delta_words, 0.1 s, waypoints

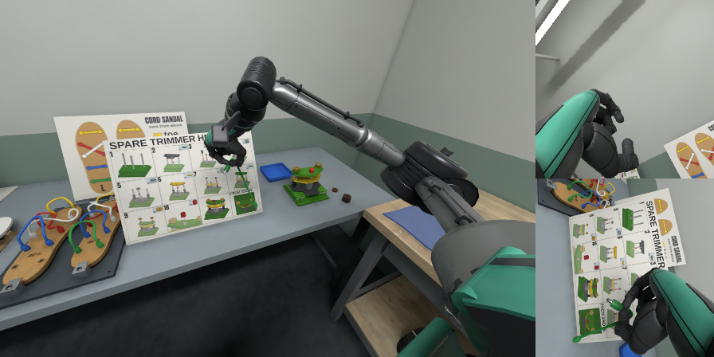R -82 226 393, 17 94 29, -92 5 38, 0, tips 18 38 107, 19 52 108, 7 45 63, -10 43 55, -22 42 50. L -397 -128 187, -34 65 68, 29 76 -59, 15, tips 17 -26 106, 17 -68 108, 7 -43 74, -10 -40 66, -21 -39 59. Base. Head -27 28. Camera 471, 3 55 83, 100 -5 0

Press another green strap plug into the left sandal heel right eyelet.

R left 4 down 1 near 1 tipaway 0 open 1t501509495i502491495m500499501r500500500l500500500 L left 5 down 2 near 1 tipaway 0 close 1t500500500i500500500m500500500r500500500l501500500 B507523554 E503500
